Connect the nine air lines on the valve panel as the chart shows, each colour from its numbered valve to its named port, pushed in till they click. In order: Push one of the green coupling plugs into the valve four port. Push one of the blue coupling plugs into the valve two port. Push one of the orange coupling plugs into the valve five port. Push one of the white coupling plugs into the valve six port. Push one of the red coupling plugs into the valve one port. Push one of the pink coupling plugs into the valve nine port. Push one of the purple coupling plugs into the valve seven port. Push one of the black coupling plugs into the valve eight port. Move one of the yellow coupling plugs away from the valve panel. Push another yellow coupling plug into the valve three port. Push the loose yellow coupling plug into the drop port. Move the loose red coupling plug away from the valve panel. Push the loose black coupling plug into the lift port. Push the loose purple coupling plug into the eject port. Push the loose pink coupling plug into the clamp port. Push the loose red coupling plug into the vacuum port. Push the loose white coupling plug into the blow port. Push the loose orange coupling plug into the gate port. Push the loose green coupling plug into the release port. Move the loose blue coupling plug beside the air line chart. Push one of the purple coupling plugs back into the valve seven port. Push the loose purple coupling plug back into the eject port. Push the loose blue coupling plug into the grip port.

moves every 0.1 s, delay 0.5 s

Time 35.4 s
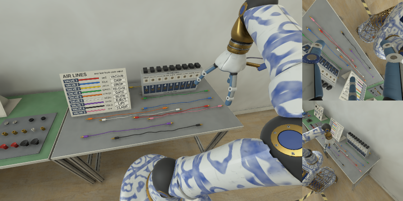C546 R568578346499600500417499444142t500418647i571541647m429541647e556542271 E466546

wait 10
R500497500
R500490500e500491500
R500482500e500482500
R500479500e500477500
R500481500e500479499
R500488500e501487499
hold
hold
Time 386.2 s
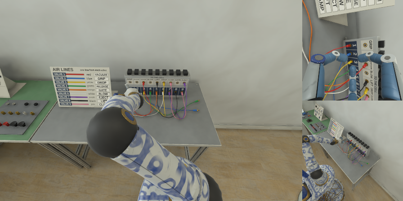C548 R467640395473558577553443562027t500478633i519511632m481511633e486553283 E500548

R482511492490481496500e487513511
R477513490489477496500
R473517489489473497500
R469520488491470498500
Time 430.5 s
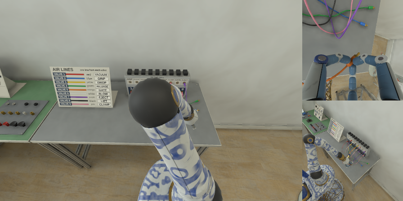C548 R562656357537584540591474468009t500486632i508505629m488507632e503545291 E500548

R492491526506485498500
R493493525507485498500i498499500e528501508
R492497524506486498500
R490500528506485498500
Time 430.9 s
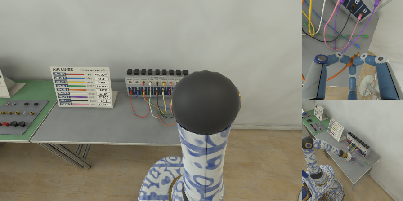C548 R558643371525578557596474494009t500486632i508505629m488507632e521535283 E500548

R490504537507484497500
R491509545507485497500t500510492i499499501m511489488
R494515548505489499500
R497516544503494500500
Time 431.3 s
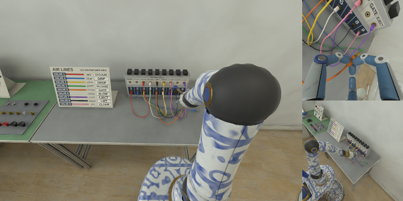C548 R555640383515572567594469512009t500486632i508504629m488507632e535534286 E500548

R500511536
R499506524i500499502
R500503512
Rt500509493i501500503
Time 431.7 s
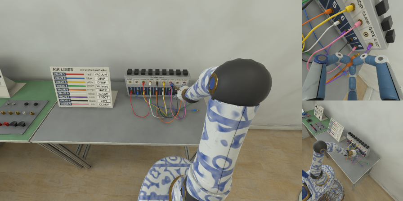C548 R551642399504566575588462528009t500486632i508504629m488507632e542538297 E500548

Rt500507495i503501503m508491491
Rt500507496i495497497m510495494
hold
hold
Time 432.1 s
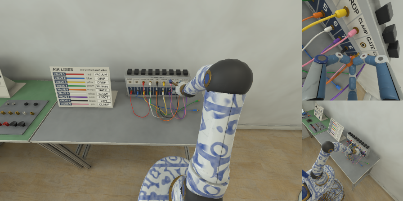C548 R551645413502565576587462531009t500486632i508504629m488507632e545545309 E500548

hold
hold
R499500505500501500500
R499500510
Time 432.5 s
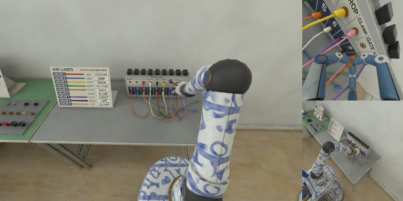C548 R551645413502564576587462530010t500486632i509505630m488507632e545546310 E500548

R498501512500502500500
R498501510500502500500
hold
hold
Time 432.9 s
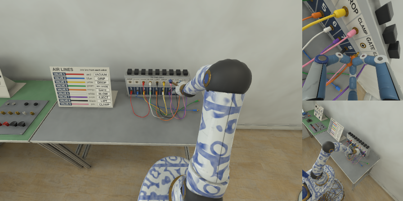C548 R551646413502564576587462530008t500486632i507504629m488508633e545546310 E500548

hold
hold
hold
R500499503499501500500
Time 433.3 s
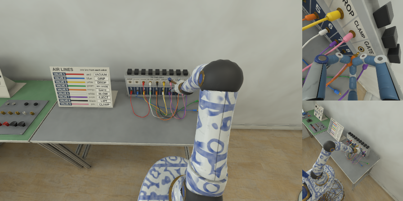C548 R551646417503564576588462528008t500486632i507504628m488508633e543547313 E500548

R500499507
R500500509499501500500
R500500509
R500498508501500500500
R500496506502500500500
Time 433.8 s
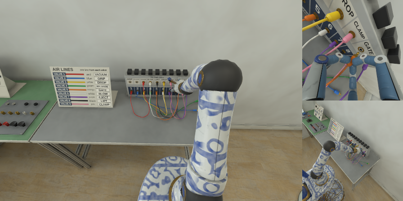C548 R551646418504564576588462528008t500486632i507504628m488508633e543548313 E500548

R500496506t500508495i496498498m510493492
R500498507t500509495i495498497m512493491
Rt500510494i494497496m513492490
hold
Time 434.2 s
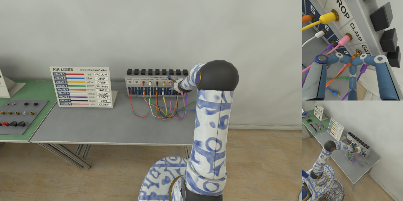C548 R551646421505565576589462527008t500486632i507504628m488508633e542549315 E500548

Ri495497498
hold
hold
R500500500t500509494i496498499m512492491
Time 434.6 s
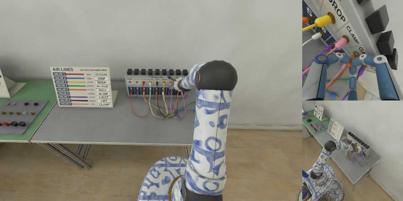C548 R551645423505564576589462527007t500486632i506503627m488507633e542550316 E500548

R500500499501500500500t500506496i499500501m509494494
R500501496507499500500t500500498i506503504m501498497
R499502493513499500500t500496500i510506505m496501499e494501502
R499503491516499499500t500495500i511506505m495501499
R499503490517499499500i507504502m495501500
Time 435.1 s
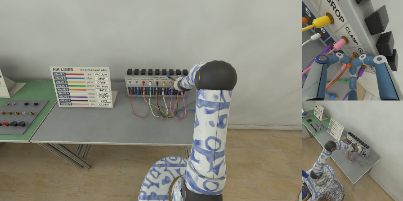C548 R551645423505564577589462527007t500486633i505503627m488508633e542550316 E500548

R501504490517499499500t500497500i503502501
R500503491517499499500m497501500
R500503491518499499500
R500503491517498500500
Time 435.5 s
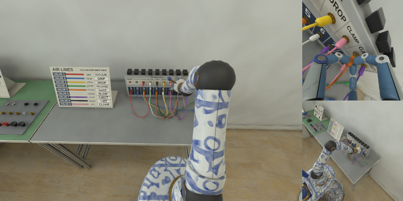C548 R550645422504554584588459523014t500484632i512507631m487509632e541550316 E500548

R500503494511499500500m500500501
R500501498t500501500
Rm501499500
Rm502499500
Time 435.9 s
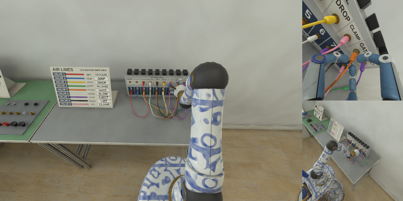C548 R550645418503533594587453514023t500481632i516509632m483510632e540553319 E500548

hold
Rt500502500i498499500m503499500
Rt500504500i496498500m505498500
Rt500504500m505497500
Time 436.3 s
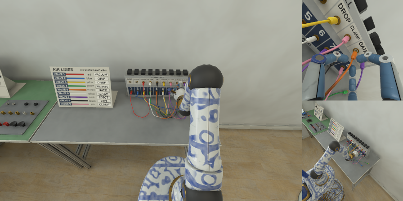C548 R550646417502521598587451509023t500481632i516509632m482510633e541558324 E500548

Rt500504500i496497500m505497500
Rt500504500i496497500m505497499
Rt500504500i496497500m505497499
Rt500504500i496498500m505497500
Rt500504500i495498500
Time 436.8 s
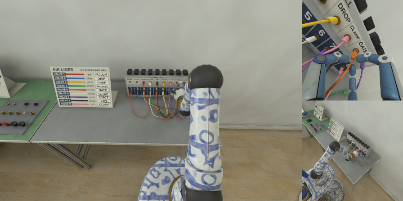C548 R550646417502521598587451509018t500483632i515509633m486509633e541558324 E500548

Rt500504500i495498500m505497500
Rt500505500i495497500m501499499
Rt500500499i495497499
Ri494497499
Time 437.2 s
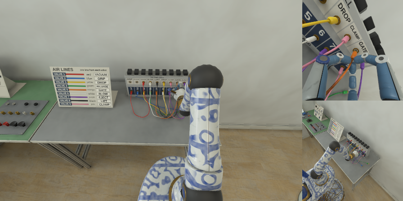C548 R550646417502521598587451509006t500488632i510505633m491505632e541558324 E500548

Rt500506496i493496494m508494494
Rt500516489i483490483m519489483
Rt500523481i476486469m528485469
Rt500523479i474485465m529484465
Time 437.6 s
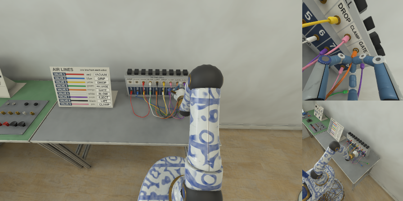C548 R550646416502521598587451509001t500490634i506504634m493505634e541558324 E500548

Ri474485466
Rm529483466
hold
R500500503
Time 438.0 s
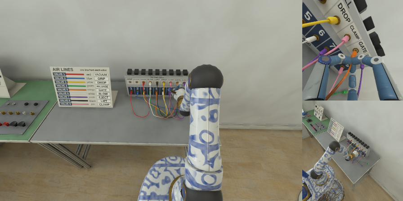C548 R550646417502521598587451508000t500492633i503502633m492504633e541558324 E500548

R501499507
R501499509
R500499510
R500499513
R500499514
R500499515
R500500516t500522481m529483467
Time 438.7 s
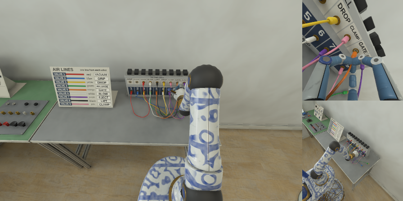C548 R550646418502521598587451509000t500493632i503503633m492505633e541558325 E500548

R500500512
R500500512i475484468
hold
hold
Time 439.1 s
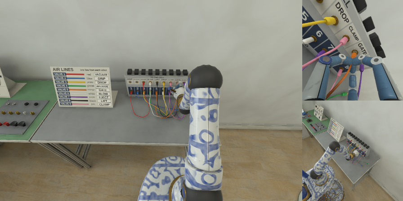C548 R550645420502521598587451509000t500493631i503503632m492505632e541559326 E500548

R500500506m529483468
R500500502t500514488i483489479m522487479
R500500500t500499497i500499494m505497493
R500500499t500487502i514507500m491505500
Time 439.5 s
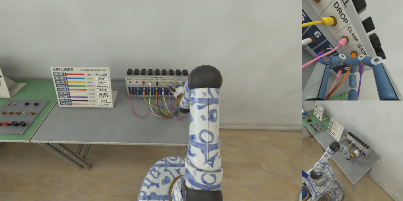C547 R550645421502521598587451509000t500493631i503503632m492505632e541559326 E500548

R500500498t500486503i517509502m489507501
R499499496t500486503i515508503m488507502
R499490489t500491501i507503502m494504501
R500480482i501501500m499501500
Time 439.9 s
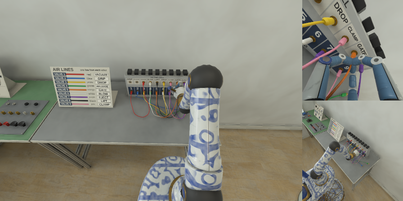C548 R550645420502521598587451509000t500493631i503503632m492505632e541558325 E500548

R502472471499502504500
R504470465497505509500t500502499m501499500
R507480473495508517500t500504499
R511493487494512523500
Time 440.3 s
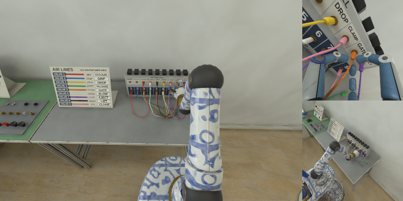C548 R550645418502521598587451508025t500479633i517510632m483510632e541558324 E500548

R514503499493514526500t500503500
R515505502493514527500
R514506503493515527500
R514506503493516527500
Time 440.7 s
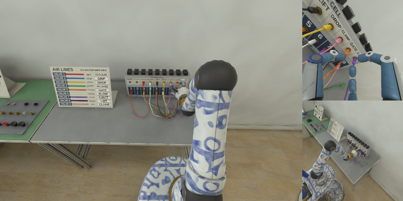C548 R551635407504523597590457506030t500474633i519511632m481511632e542547312 E500548

R514506503494517525500
R514506503494518524500
R514506503494520524500
R513506503495520523500
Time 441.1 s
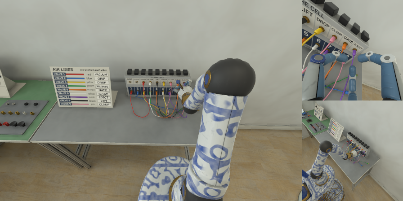C548 R556635405511534593599491491027t500479632i518511632m482510632e544543306 E500548

R514507503496521523500
R514508503496522522500
R514509503496523521500e487504508
R513509503497524520500
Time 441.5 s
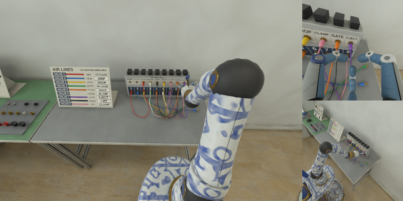C548 R563638406518547586591526467026t500479632i518511632m482510632e547542304 E500548

R514510503497525519500
R515512502497525518500
R514513502498525517500
R513511503500526516500e431533527
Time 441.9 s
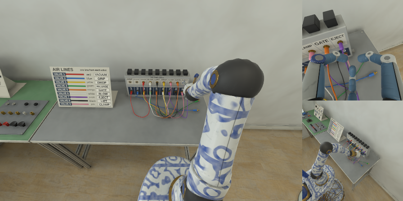C548 R569641407525559576563550441026t500479632i518511632m482510632e546543305 E500548

R512507505501527515500e436540526
R514508503501528514500
R515511503501529513500
R515515503501529512500
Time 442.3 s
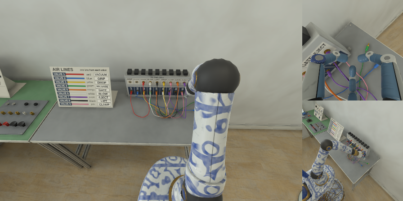C548 R575646407531571564523560423026t500479632i518511632m482510632e537546311 E500548

R513527502501525511500
R511539501501519509500
R507539500501511505500
R502531500
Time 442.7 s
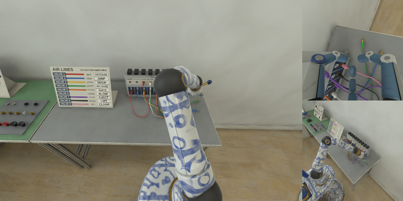C548 R580650409535578552479561423026t500479632i518511632m482510632e513561321 E500548

R500517499500501500500
R500506499
hold
hold
